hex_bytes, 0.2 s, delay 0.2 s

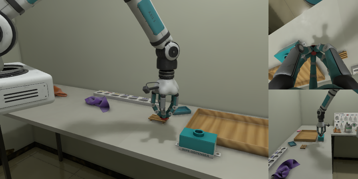R 121 323 763, -1 100 1, 34 0 94, 12, tips 0 -14 146, 15 -5 145, 9 12 147, -8 11 144, -12 -3 146. Camera 453, 0 28 96, 100 1 0

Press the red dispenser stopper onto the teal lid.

5C27C2809800800800FFF8008008008018147FC7F57F27F3800800800800800800
